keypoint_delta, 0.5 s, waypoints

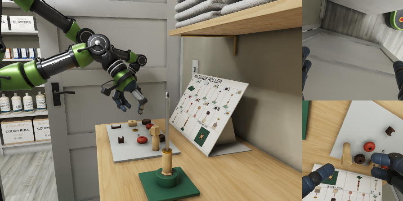R -63 199 724, 22 94 26, -72 -2 69, 52, tips 0 -35 132, 12 34 134, -12 34 133. L -136 271 1325, 0 100 0, -89 0 -46, 126, tips 0 75 145, 12 -74 147, -12 -74 147. Base. Camera 378, 0 22 98, 100 1 0

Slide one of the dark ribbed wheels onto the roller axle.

R511536713496501514484493513t500500500i500501500m500500500 L500500500501501500501500500 B500500500
